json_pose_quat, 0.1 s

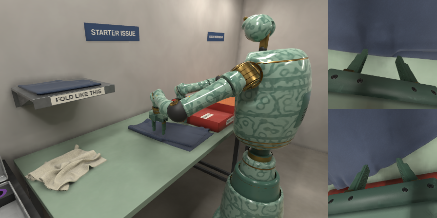R 496 88 58, -1 0 -100, 100 -2 -1, 65. L 492 314 60, 0 -1 -100, -100 1 0, 67. Base. Camera -217 1080 554, 62 -71 -32, -76 -65 -1
{"right": {"position": [0.496, 0.088, 0.058], "rotation": [0.002, -0.713, -0.702, 0.002], "gripper": 0.065}, "left": {"position": [0.492, 0.314, 0.060], "rotation": [0.005, 0.704, -0.710, 0.002], "gripper": 0.067}, "base": [0.000, 0.000, 0.000]}

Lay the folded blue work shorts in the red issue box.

{"right": {"position": [0.496, 0.089, 0.041], "rotation": [0.001, -0.713, -0.702, 0.000]}, "left": {"position": [0.495, 0.312, 0.042], "rotation": [0.003, 0.704, -0.710, 0.004]}}
